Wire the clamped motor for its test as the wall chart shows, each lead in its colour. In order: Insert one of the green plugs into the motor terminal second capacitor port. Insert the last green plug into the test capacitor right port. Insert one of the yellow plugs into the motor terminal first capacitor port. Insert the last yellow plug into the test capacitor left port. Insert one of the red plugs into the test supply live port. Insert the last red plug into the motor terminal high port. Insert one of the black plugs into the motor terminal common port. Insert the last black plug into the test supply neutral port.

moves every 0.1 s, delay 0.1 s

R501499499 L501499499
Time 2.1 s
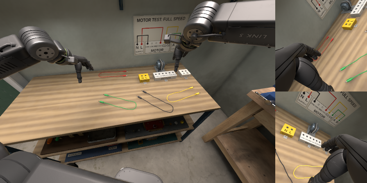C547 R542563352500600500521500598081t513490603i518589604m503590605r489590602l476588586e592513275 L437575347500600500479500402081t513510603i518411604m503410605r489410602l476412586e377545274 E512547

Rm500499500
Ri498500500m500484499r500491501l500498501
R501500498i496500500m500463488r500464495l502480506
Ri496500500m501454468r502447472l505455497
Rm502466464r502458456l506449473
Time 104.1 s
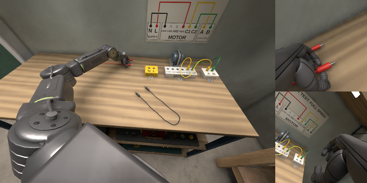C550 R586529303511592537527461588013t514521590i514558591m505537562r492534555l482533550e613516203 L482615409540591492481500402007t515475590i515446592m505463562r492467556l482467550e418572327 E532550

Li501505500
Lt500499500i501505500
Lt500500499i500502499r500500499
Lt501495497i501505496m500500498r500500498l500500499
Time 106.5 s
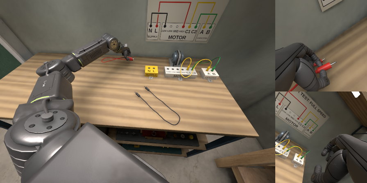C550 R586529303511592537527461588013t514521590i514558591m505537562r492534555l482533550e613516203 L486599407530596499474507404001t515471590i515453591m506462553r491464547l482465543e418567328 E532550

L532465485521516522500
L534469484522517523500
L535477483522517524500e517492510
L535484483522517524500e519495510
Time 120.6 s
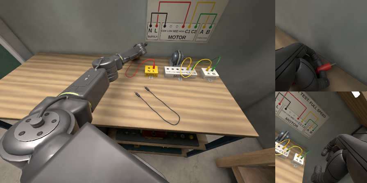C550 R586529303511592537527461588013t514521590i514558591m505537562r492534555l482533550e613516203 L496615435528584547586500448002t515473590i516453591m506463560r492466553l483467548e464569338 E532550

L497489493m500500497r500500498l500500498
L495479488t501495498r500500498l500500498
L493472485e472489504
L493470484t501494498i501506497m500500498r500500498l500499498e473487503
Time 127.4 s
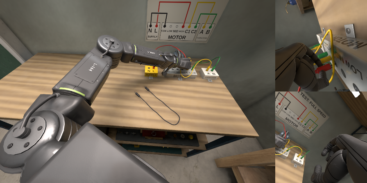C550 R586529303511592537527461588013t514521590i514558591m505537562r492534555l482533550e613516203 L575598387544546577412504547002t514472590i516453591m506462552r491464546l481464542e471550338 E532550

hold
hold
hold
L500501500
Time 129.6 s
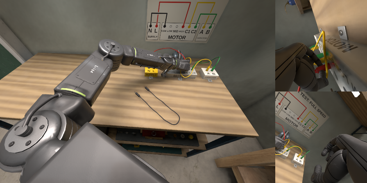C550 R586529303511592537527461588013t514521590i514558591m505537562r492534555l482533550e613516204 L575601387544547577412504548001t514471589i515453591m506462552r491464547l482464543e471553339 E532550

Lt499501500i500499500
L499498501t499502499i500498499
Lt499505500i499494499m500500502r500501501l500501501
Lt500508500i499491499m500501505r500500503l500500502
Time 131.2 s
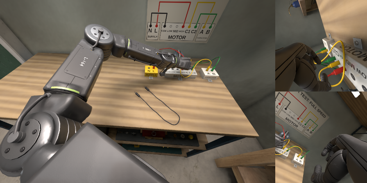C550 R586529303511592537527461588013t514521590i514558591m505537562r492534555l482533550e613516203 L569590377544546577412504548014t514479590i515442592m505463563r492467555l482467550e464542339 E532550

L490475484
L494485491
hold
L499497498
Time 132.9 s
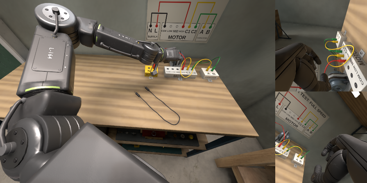C550 R586529303511592537527461588013t514521590i514558591m505537562r492534555l482533550e613516203 L544578369529571564406534505014t514479590i515442592m505463563r492467555l482467550e439529334 E532550

L452490494473478488500
L452490494473478488500
L453489494473478488500
L457490494475480489500e462515482
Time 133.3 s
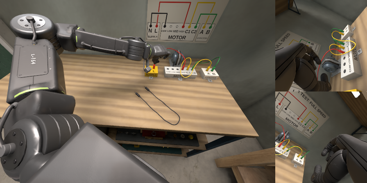C550 R586529303511592537527461588013t514521590i514558591m505537562r492534555l482533550e613516203 L528576367526584548415543470014t514479590i515442592m505463563r492467555l482467550e424533330 E532550

L462492495478483491500e468517484
L470494496484487493500
L479496497488491496500
L488497498493494498500
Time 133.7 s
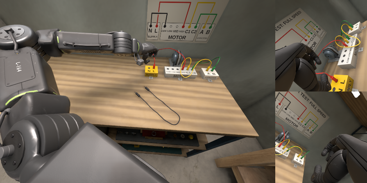C550 R586529303511592537527461588013t514521590i514558591m505537562r492534555l482533550e613516204 L515573365528591530428541443014t514479590i515442592m505463563r492467555l482467550e412538324 E532550

L495498499497497499500
L498499499
hold
hold
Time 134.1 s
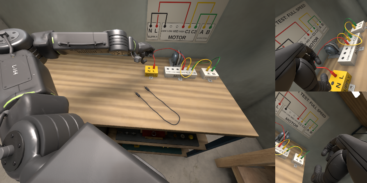C550 R586529303511592537527461588013t514521590i514558591m505537562r492534555l482533550e613516204 L512573364529592526432539438014t514479590i515442592m505463563r492467555l482467550e410540323 E532550

hold
B499503501
B495511504
B490522509
B484534514
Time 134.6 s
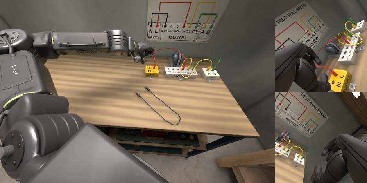C550 R586529303511592537528461588013t514521590i514558591m505537562r492534555l482533550e612516204 L512573364528592527432539438014t514479590i515442592m505463563r492467555l482467550e408540323 E532550

B479545518
B476552520
B474557522
B472559524
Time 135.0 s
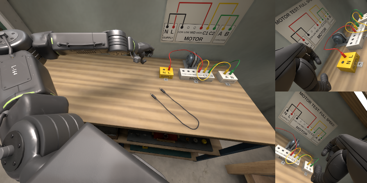C550 R585528303511592537527461588013t514521590i514558591m505537562r492534555l482533550e613516204 L512573364529592527432539438014t514479590i515442592m505463563r492467555l482467550e409540322 E532550

B472559524
B474556522
B477551520
B480543517
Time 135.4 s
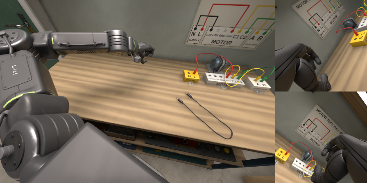C550 R586528303512592537527461588013t514521590i514558591m505537562r492534555l482533550e614516203 L513573364529592527432539438014t514479590i515442592m505463563r492467555l482467550e410540323 E532550

B484533514
B490522509
B496510504
hold
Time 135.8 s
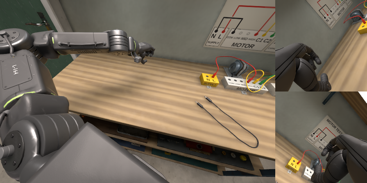C550 R587528303512592537527461588013t514521590i514558591m505537562r492534555l482533550e615517203 L513573364529592526432539438014t514479590i515442592m505463563r492467555l482467550e412539323 E532550

hold
hold
hold
hold
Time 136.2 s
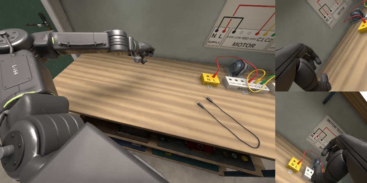C550 R586529303511592537528462588013t514521590i514558591m505537562r492534555l482533550e612516204 L512573364528592527432539438014t514479590i515442592m505463563r492467555l482467550e409540323 E532550

hold
hold
hold
hold
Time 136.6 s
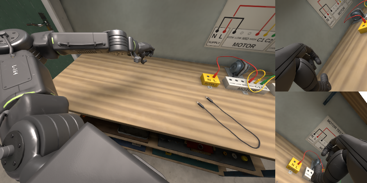C550 R586529303511592537527461588013t514521590i514558591m505537562r492534555l482533550e613516204 L512573364529592527432539438014t514479590i515442592m505463563r492467555l482467550e410540323 E532550

hold
E494500
E472500
E439500
E406500
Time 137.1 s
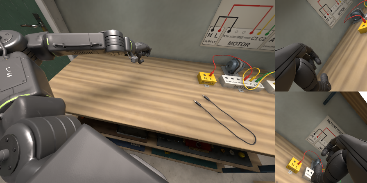C550 R582529308509592537523461589013t514521590i514558591m505537562r492534555l482533550e614516210 L505573365527592528436539434014t514479590i515442592m505463563r492467555l482467550e405540318 E529550

E385500
E381500
E397500
E429500
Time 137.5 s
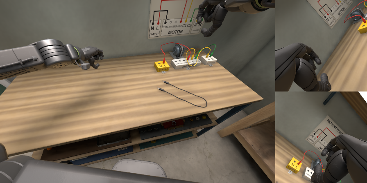C550 R539529337492592538481461590013t514521590i514558591m505537562r492534555l482533550e612516263 L445573354512592537472539412014t514479590i515442592m505463563r492467555l482467550e376540267 E503550

hold
hold
hold
hold
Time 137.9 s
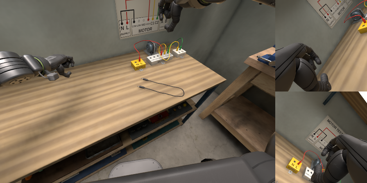C550 R519529343485592536464461585013t514521590i514558591m505537562r492534555l482533550e604516284 L424573342505592539488539409014t514479590i515442592m505463563r492467555l482467550e372540244 E492550

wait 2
R500506501499502501500
R500513504498504502500
R501527509496507505500
R501539513494511507500
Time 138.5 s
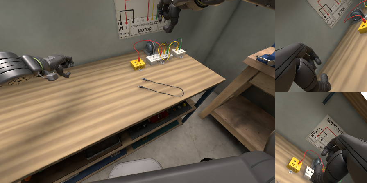C550 R519530343485592535466462586013t514521590i514558591m505537562r492534555l482533550e604517284 L423573342505592539489539409014t514479590i515442592m505463563r492467555l482467550e372540244 E492550

R501552518491515509500
R501562521489517511500e494515518
R501568523489519512500
R501571523489520512500
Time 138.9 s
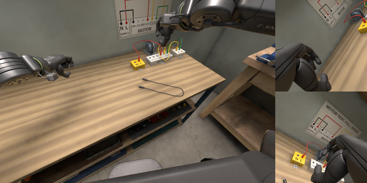C550 R519545348481594529482468593013t514521590i514558591m505537562r492534555l482533550e603521289 L423573342505592539489539409014t514479590i515442592m505463563r492467555l482467550e372540244 E492550

R501572523489520512500
R501572523488520512500
R501572524489519512500e485526524
R501571523489518511500
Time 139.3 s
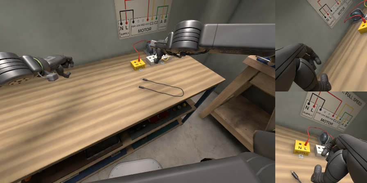C550 R519569356474594522507480598013t514521590i514558591m505537562r492534555l482533550e600529296 L423573342505592539489539409014t514479590i515442592m505463563r492467555l482467550e372540244 E492550

R501570521490517510500
R501567518491515509500
R501559514494513508500
R501549510496510506500
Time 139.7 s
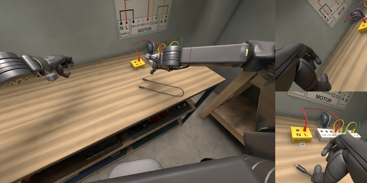C550 R519592363466593516528494596013t514521590i514558591m505537562r492534555l482533550e595538303 L423573342505592539489539409014t514479590i515442592m505463563r492467555l482467550e372540244 E492550

R501535505497506504500
R501524501
R501513499
R500506499500501500500
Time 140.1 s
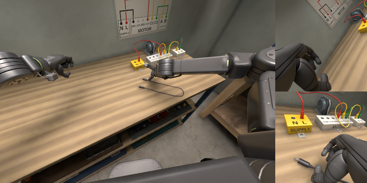C550 R519606366462591515536500593013t514521590i514558591m505537562r492534555l482533550e593545306 L423573342505592539489539409014t514479590i515442592m505463563r492467555l482467550e372540244 E492550

hold
hold
hold
hold
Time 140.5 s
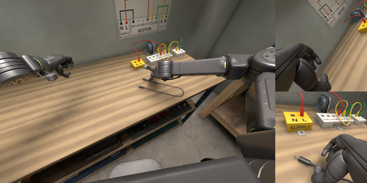C550 R518607366463592515537500593013t514521590i514558591m505537562r492534555l482533550e592546307 L423573342505592539489539409014t514479590i515442592m505463563r492467555l482467550e372540244 E492550

hold
R501498500
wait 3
R497502500
R492505502t500503499i500497499
R487510504t500501500i500498500e486502509
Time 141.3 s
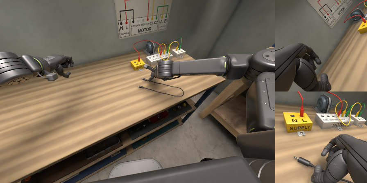C550 R518607366463591515537500593013t514521590i514558591m505537562r492534555l482533550e592546307 L423573342505592539489539409014t514479590i515442592m505463563r492467555l482467550e372540244 E492550

R483513505t500504499i500496499m500500499l501500499
R486515504t500500501i500500501m500500501l501500500
R490514503t500499501m500500501
R495511501
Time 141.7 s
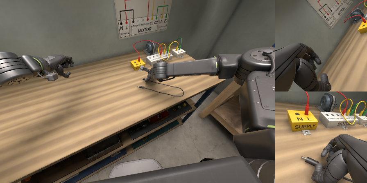C550 R514611368463592515537500593009t514524590i515555591m505537562r492534555l482533550e587547310 L423573342505592539489539409014t514479590i515442592m505463563r492467555l482467550e372540244 E492550

R498508500
R500505499
hold
hold
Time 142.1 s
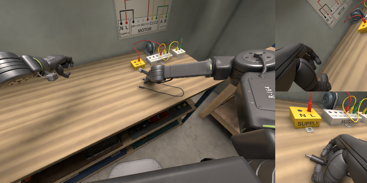C550 R512615368463592515537500593011t514523591i514556592m505537563r492534555l482533550e585549311 L423573342505592539489539409014t514479590i515442592m505463563r492467555l482467550e372540244 E492550

Rt500503500i500497500
Rt500505500i500495500
Ri500495500
Ri501494500
